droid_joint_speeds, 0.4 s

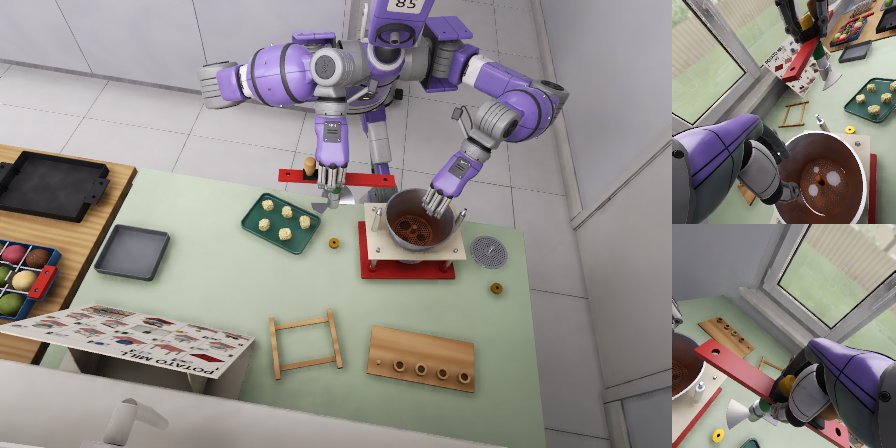R joints 155 55 -79 110 84 -100 62, 515 -217 334, 0 0 -100, 98 -17 0, 23, tips 15 26 124, 21 64 125, 4 64 125, -13 65 121. L joints 136 35 -74 97 93 -74 12, 554 22 253, 0 0 -100, -61 80 0, 35, tips 15 -22 125, 21 -72 125, 4 -72 125, -12 -73 122. Torso joints 254. Base. Camera 1048 -372 1034, -51 16 -85, 19 98 7

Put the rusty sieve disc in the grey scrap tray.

[0.00, 0.01, 0.00, 0.01, 0.00, 0.00, 0.00, 0.91, 0.000, 0.000, 0.000, 0.000, 0.000, 0.000, 0.000, 0.000, 0.000, 0.000, 0.000, 0.000, -0.18, -0.02, -0.15, 0.17, -0.24, 0.23, 0.16, 0.64, 0.000, 0.000, 0.000, 0.000, 0.000, 0.000, 0.000, 0.000, 0.000, 0.000, 0.000, 0.000, 0.001, 0.000, 0.000, 0.000]
